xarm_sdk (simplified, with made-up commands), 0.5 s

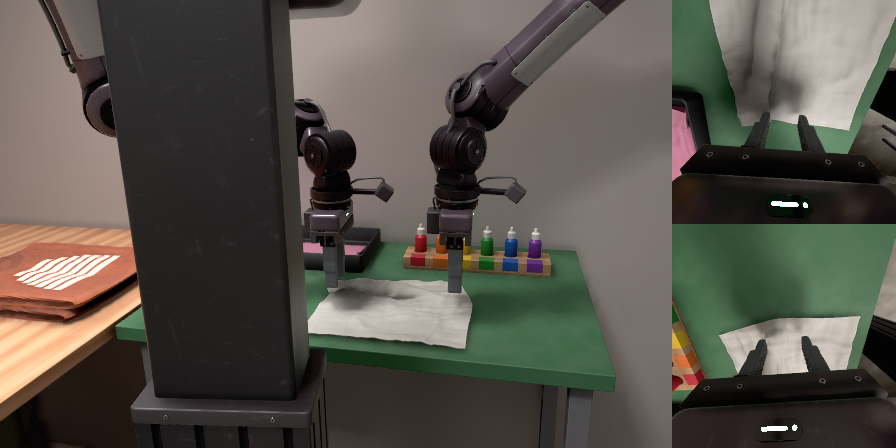R 288 -247 58, 0 0 -100, -99 12 0, 50. L 319 -50 52, -1 0 -100, -99 13 1, 40. Base. Camera -594 -161 416, 95 11 -29, 10 -99 -4
right.set_servo_cartesian([288.3, -247.4, 58.3, 179.9, 0.2, -97.1])
right.set_gripper_position(383)
left.set_servo_cartesian([319.4, -50.4, 51.7, 179.7, 0.0, -97.6])
left.set_gripper_position(308)
base.move(0.0, 0.0, 0.0)

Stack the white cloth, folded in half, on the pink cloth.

right.set_servo_cartesian([285.6, -244.5, 16.4, 180.0, 0.2, -97.1])
right.set_gripper_position(290)
left.set_servo_cartesian([315.0, -59.1, 17.4, 179.8, 0.0, -97.7])
left.set_gripper_position(274)
base.move(0.0, 0.1, 0.0)
